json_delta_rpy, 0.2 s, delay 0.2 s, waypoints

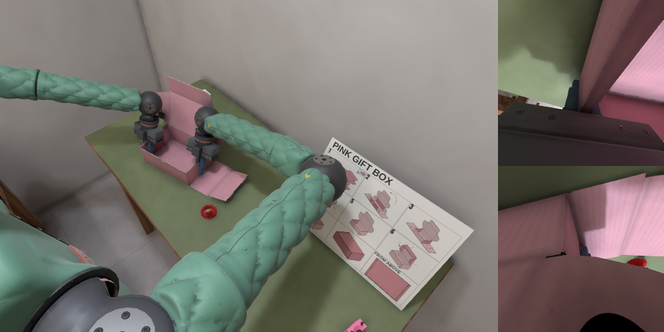R 661 151 23, -41 1 -91, -3 -100 0, 3. L 636 376 24, -35 2 -94, -6 -100 0, 10. Base. Camera 90 -420 959, 55 34 -76, 51 -86 -2

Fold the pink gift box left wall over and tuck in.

{"right": {"position": {"x": -3.7, "y": -0.1, "z": -7.7}, "rotation": {"roll": -0.2, "pitch": 1.1, "yaw": 0.1}, "grip": 0.05}, "left": {"position": {"x": -3.5, "y": 1.6, "z": -21.0}, "rotation": {"roll": 0.1, "pitch": 2.9, "yaw": 0.3}, "grip": 0.07}, "base": {"forward": -0.1, "left": 0.0, "turn_left": 0.0}}
